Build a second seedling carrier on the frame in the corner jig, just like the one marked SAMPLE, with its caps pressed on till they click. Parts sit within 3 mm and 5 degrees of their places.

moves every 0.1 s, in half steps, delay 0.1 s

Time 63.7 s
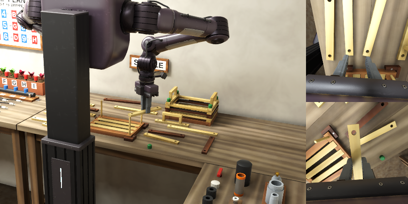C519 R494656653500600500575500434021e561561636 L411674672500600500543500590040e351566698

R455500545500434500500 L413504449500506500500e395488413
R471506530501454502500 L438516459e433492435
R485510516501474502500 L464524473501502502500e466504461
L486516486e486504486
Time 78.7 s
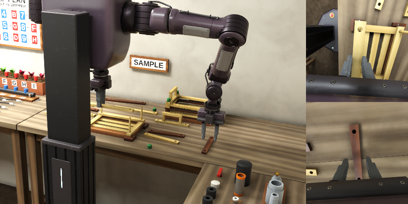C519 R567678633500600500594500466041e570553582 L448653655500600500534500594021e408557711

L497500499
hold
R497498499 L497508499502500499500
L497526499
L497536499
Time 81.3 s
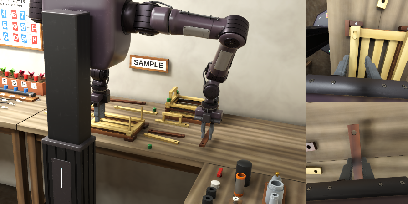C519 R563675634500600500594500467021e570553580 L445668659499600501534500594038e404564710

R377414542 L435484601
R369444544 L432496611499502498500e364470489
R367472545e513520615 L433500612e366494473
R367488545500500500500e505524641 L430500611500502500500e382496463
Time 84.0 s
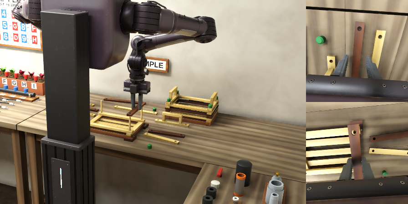C519 R487658661500600500594500467021e554564645 L398678737500600500536500593041e354559702

R500512496
R501518497
R501532497
R501546497
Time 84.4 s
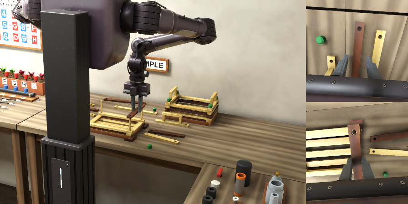C519 R487661661500600500594500467021e554565645 L398678737500600500536500593041e354559702

R501554497
R499552498
R501538497
R501522497501502502517
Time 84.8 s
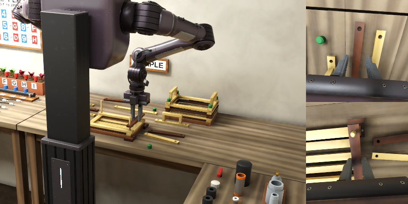C519 R487673661500600500594500467021e552572644 L398678737500600500536500593041e354559702

R501510497 L500496496
R501502497500500500500
L501498497
hold
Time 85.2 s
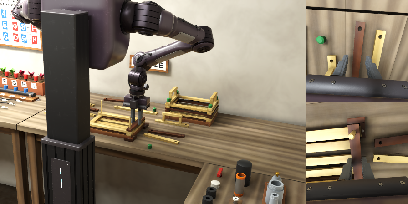C519 R487675661500600500594500467022e552573644 L398678737500600500536500593041e354559702

hold
R501496497
R503482497500506500500
R509468497500512500500
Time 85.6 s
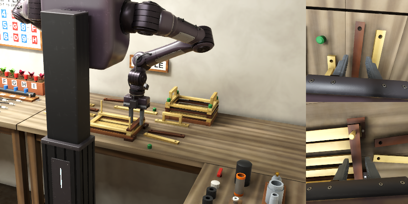C519 R487675661500600500594500467038e552573644 L398678737500600500536500593041e354559702

R522466496500528500500e520478484
R535474496500546500503e528480472
R551488494500564500500e535488455
R564496493500576500500e540492440
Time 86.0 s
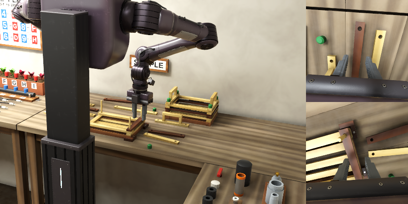C519 R493668660500600500581500441038e559568637 L398678737500600500536500593041e354559702

R571498491500580500500e539488434
R575500489500580500500
R574500492500580500500
R572504492499578498500
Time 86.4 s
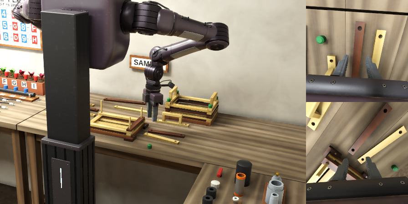C519 R509668659499600500531500405041e567566621 L399678737500600500536500593041e354559702

R560520495499572498500
R547538495502562499500
R532544494502544499500
R519540495500526500500
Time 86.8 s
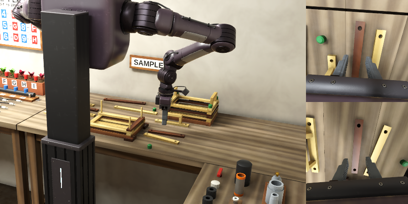C519 R521673658500600500484500401041e569566614 L399678737500600500536500593041e354559702

R507522497500512500500
R502506499
hold
hold
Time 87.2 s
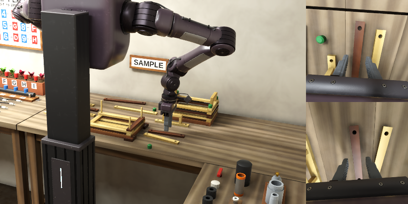C519 R523678658500600500472500404041e568568613 L399678737500600500536500593041e354559702

hold
hold
R497498499
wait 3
R499518498
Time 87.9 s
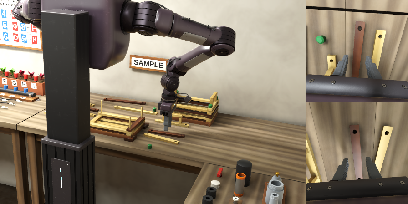C519 R523678658500600500472500404041e568568613 L399678737500600500536500593041e354559702

R499534498e492512518
R499532498
R499520498500500500460
R499510496
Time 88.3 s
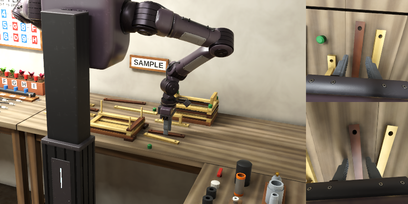C519 R523684658500600500472500404041e567570615 L399678737500600500536500593041e354559702

hold
hold
hold
hold
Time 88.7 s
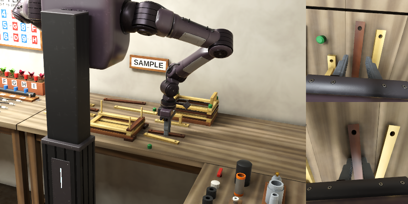C519 R523685658500600500472500404021e567571616 L399678737500600500536500593041e354559702

R499496498
R497480499500498500500
R492460501500496500500
R474432505500488500500
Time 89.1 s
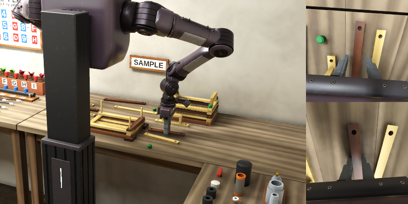C519 R522681658500600500474500404021e567569615 L399678737500600500536500593041e354559702

R450410510500476500500
R421402517500462500500e486480561
R396408524500452500500e470484597
R382436527499442498500e449480628
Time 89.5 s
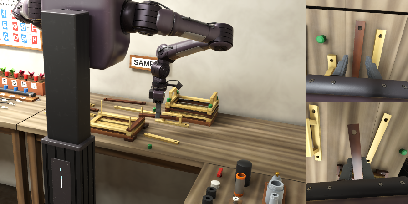C519 R509663661500600501495501400021e567566621 L399678737500600500536500593041e354559702

R378464528499436498500e425466643
R378484528500434500500e408472630
R379496526500434500500e393476614
R377500524501434502500e384484596
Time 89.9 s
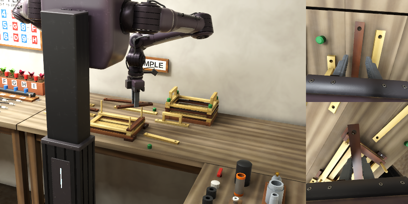C519 R478656669501600500549500413021e544559656 L398678737500600500536500593041e354559702

R379498526501436502500e385494575
R379498526501436502500e383500558
R381498525501440502500
R397498521501450502500
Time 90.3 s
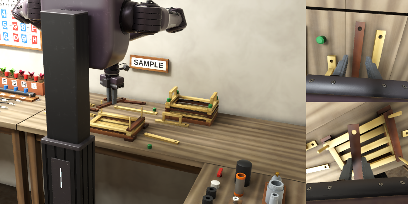C519 R454656674500600500581500442021e525558668 L398678737500600500536500593041e354559702

R418498515500460500500
R446502509501474502500
R470508505501486502500
R490506502
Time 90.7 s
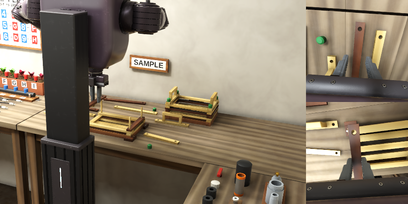C519 R438657678500600500594500466021e505559673 L398678737500600500536500593041e354559702

R499502498
hold
hold
hold
hold
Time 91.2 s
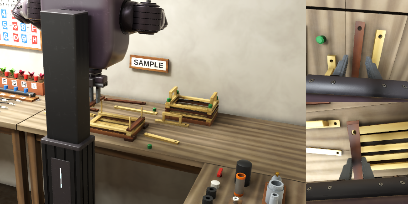C519 R437657678500600500594500466021e504559673 L398678737500600500536500593041e354559702

hold
R503498497
hold
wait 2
R500504496502498499500
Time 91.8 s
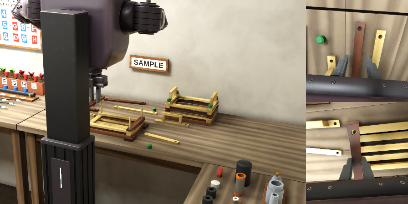C519 R438657678500600500594500466021e505559673 L398678737500600500536500593041e354559702

R500510496
R500512496
R501516497
R501532497
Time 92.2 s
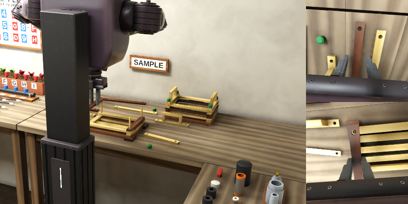C519 R437660678500600501594500467021e504560673 L398678737500600500536500593041e354559702

R501546497 L501500497
R501554497 L501516497
R501552497 L501532497
R501538497e501534491 L501530497
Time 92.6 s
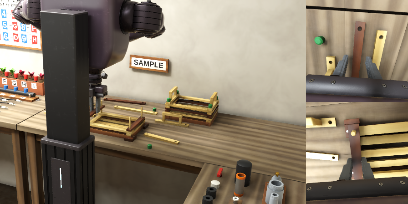C519 R437672678500600500594500467021e501567671 L398682737500600500536500593041e356561703

R501522497500500500517e501532491 L501520497500500500460
R503508497500500500500
R501500497 L501500497
hold
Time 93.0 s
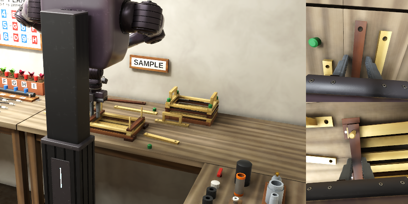C519 R438675678500600500594500467033e502571670 L398685737500600500536500593034e357563703

hold
hold
R501496497 L501496497
R505480496500498500500 L501480497
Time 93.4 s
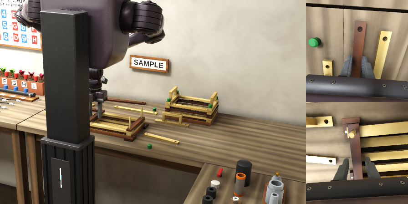C519 R437675678500600500594500467038e502571670 L398685737500600500536500593021e357563703

R514460493500494500500 L504458494
R538434482500484500500 L510428481
R564416470500472500503 L517406466
R593430457500456500500 L532396448
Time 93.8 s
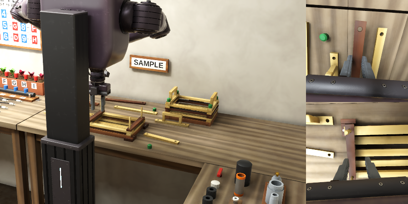C519 R445661675500600501598500479038e512562671 L400671733500600500536500593021e351556700

R613456449500442500500 L543400431e479464489
R623478446500436500500 L550420417e495472498
R625494445498432501500 L555442407e504484505
R625500445497430499500 L556470404498498501500e518500515
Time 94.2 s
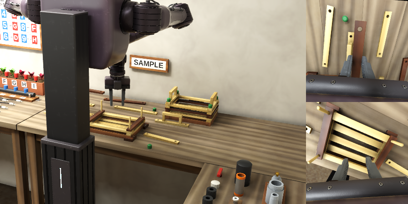C519 R468655665500600501598500520041e530553666 L409654719500600501536499593021e347550698

R625500445499430498500 L558490404e535506525
R622500444499432498500 L557500402e548512531
R620500445500434500500 L557500402500498500500e559516533
R611498448500442500500e592490363 L557500402e575518536
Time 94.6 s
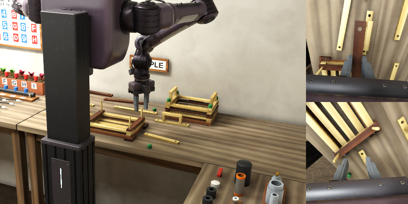C519 R499656652500600500570500571041e558542642 L424652695500600500535500594021e358552705

R597498456500452500500e578518349 L559498401e584518537
R568502466500466500500e550526377 L557498402499498498500e596524528
R541500478499478498500e523520423 L557498406e613514524
R518498491 L552500410e628504516
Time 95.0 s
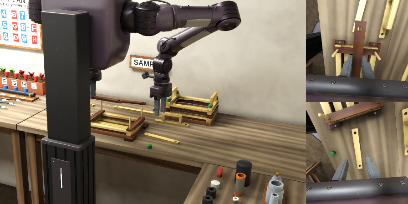C519 R514656644499600501549500587041e570545618 L436652676500600500534500594021e373556710

L548500416e630496505
L539500428e612490497
R497500499500500500500 L530500444
L518504463
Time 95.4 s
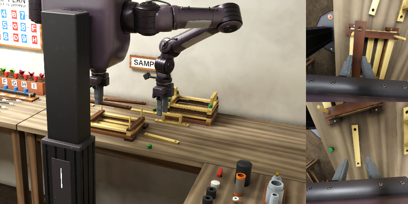C519 R516656644500600500547500588041e571547614 L447652657500600500534500594021e405556711

L509508478
L503506490
R496498500
L497500499
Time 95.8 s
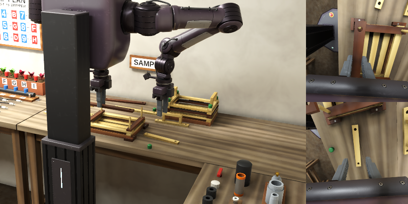C519 R516656644500600500547500588041e571547614 L448653655500600500534500594021e409558710

hold
hold
hold
R496498500 L496498500
L494500500500498500500
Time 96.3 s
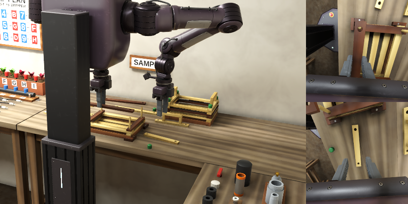C519 R516656644500600500547500588041e571547613 L448653655500600500534500594021e409558710

R496498501
hold
hold
hold
